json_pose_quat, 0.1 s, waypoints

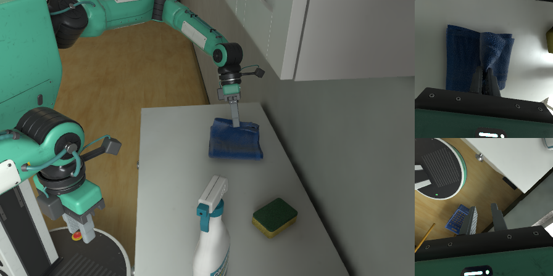R 460 -141 151, 1 1 -100, 99 -11 1, 28. L 526 436 70, 34 -32 -89, 28 -86 42, 7. Camera 832 -397 645, -35 73 -59, 89 45 2
{"right": {"position": [0.460, -0.141, 0.151], "rotation": [0.001, -0.746, -0.666, -0.006], "gripper": 0.028}, "left": {"position": [0.526, 0.436, 0.070], "rotation": [0.193, 0.955, 0.177, 0.140], "gripper": 0.007}}

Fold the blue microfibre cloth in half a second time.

{"right": {"rotation": [0.001, -0.746, -0.665, -0.006]}, "left": {"position": [0.524, 0.440, 0.065], "rotation": [0.190, 0.955, 0.179, 0.140]}}
